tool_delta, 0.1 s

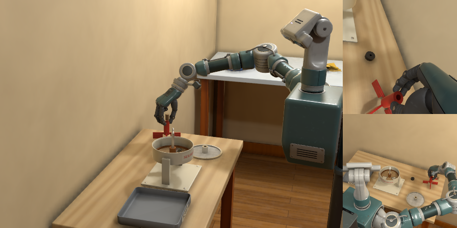R -15 738 1891, -1 100 0, -87 -1 -49, 15, tips 16 32 124, 24 62 125, 7 63 125, -10 42 56, -22 42 51. Base. Camera 826, 0 35 94, 100 0 0

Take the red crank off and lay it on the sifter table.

R500499510500500500485t500509498i499496499m500495499r500500500l501499501 B500500500
